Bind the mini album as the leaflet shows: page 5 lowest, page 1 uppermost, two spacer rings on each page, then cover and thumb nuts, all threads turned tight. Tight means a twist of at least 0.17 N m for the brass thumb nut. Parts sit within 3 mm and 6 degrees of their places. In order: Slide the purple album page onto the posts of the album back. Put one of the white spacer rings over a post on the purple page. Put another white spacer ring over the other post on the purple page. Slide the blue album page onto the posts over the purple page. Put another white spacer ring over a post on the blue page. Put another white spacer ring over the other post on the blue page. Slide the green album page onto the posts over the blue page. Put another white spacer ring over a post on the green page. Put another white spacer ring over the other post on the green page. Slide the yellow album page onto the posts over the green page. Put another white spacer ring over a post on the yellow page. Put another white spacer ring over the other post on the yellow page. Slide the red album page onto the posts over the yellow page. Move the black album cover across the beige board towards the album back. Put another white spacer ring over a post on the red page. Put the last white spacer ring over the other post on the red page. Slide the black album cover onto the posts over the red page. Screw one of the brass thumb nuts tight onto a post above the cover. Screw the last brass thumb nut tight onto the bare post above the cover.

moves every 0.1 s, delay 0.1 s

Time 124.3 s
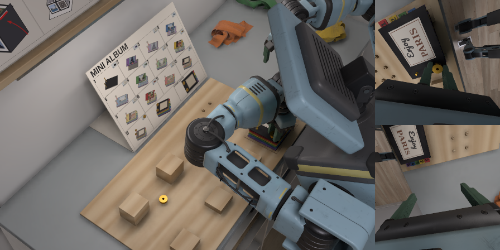C549 R572767543500600501418500557110e645722569 L563788491500600500515500401024e507733439

L501501500499558500500
L501501500499558501500
L501501500499558501500
L501501500498558500500
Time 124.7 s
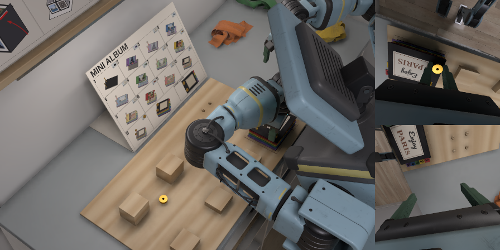C549 R572767543500600501418500557110e645722569 L564788491500600500442500418024e507733439

L501501500498558500500
L501500500499558500500e501501501
L501500500499558500500
L501500500499558500500
